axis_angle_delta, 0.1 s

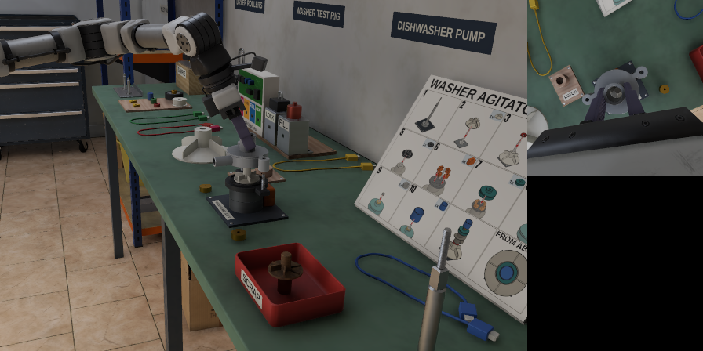R 857 -99 150, 43 -1 -90, -1 -100 0, 31. Camera 719 -1073 448, 16 92 -35, 99 -16 4

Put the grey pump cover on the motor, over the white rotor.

position: 0.0 0.0 -0.4; gripper: 0.0
